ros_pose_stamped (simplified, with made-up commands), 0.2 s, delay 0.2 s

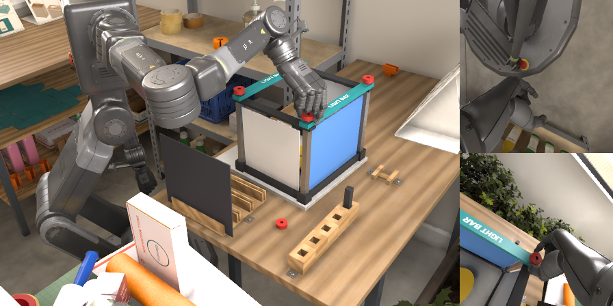R 394 -486 1069, 1 -1 -100, 45 -89 1, 15, tips 14 26 125, 15 68 125, 7 45 63, -10 42 56, -22 42 51. L 56 309 388, 14 72 -68, -8 69 72, 27, tips 15 -17 124, 15 -76 126, 7 -44 74, -10 -40 66, -21 -39 59. Base. Camera -68 -1364 1629, 24 79 -56, 95 -32 -5
right_pose: {position: {x: 0.3942, y: -0.4864, z: 1.0693}, orientation: {x: 0.973, y: 0.230, z: 0.006, w: 0.006}}
right_gripper: {position: 0.0152}
right_thumb: {thumb_x: 0.0137, thumb_y: 0.0262, thumb_z: 0.1245}
right_index: {index_x: 0.0149, index_y: 0.0677, index_z: 0.1254}
right_middle: {middle_x: 0.0067, middle_y: 0.0451, middle_z: 0.0626}
right_ring: {ring_x: -0.0099, ring_y: 0.0423, ring_z: 0.0560}
right_little: {little_x: -0.0219, little_y: 0.0417, little_z: 0.0508}
left_pose: {position: {x: 0.0559, y: 0.3092, z: 0.3884}, orientation: {x: -0.010, y: 0.916, z: 0.394, w: 0.079}}
left_gripper: {position: 0.0272}
left_thumb: {thumb_x: 0.0152, thumb_y: -0.0174, thumb_z: 0.1242}
left_index: {index_x: 0.0154, index_y: -0.0757, index_z: 0.1255}
left_middle: {middle_x: 0.0066, middle_y: -0.0435, middle_z: 0.0736}
left_ring: {ring_x: -0.0100, ring_y: -0.0404, ring_z: 0.0659}
left_little: {little_x: -0.0212, little_y: -0.0389, little_z: 0.0594}
base: {forward: 0.0000, left: 0.0000, turn_left: 0.000}

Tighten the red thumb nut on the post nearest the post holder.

right_pose: {position: {x: 0.3914, y: -0.4874, z: 1.0690}, orientation: {x: 0.827, y: 0.562, z: 0.009, w: 0.007}}
right_gripper: {position: 0.0193}
right_thumb: {thumb_x: 0.0137, thumb_y: 0.0232, thumb_z: 0.1245}
right_index: {index_x: 0.0150, index_y: 0.0692, index_z: 0.1256}
right_middle: {middle_x: 0.0067, middle_y: 0.0441, middle_z: 0.0646}
right_ring: {ring_x: -0.0099, ring_y: 0.0422, ring_z: 0.0580}
right_little: {little_x: -0.0219, little_y: 0.0407, little_z: 0.0518}
left_pose: {position: {x: 0.0552, y: 0.3084, z: 0.3886}, orientation: {x: -0.010, y: 0.916, z: 0.394, w: 0.080}}
left_gripper: {position: 0.0269}
left_thumb: {thumb_x: 0.0153, thumb_y: -0.0172, thumb_z: 0.1242}
left_index: {index_x: 0.0149, index_y: -0.0750, index_z: 0.1258}
left_middle: {middle_x: 0.0066, middle_y: -0.0435, middle_z: 0.0737}
left_ring: {ring_x: -0.0100, ring_y: -0.0404, ring_z: 0.0651}
left_little: {little_x: -0.0209, little_y: -0.0389, little_z: 0.0595}
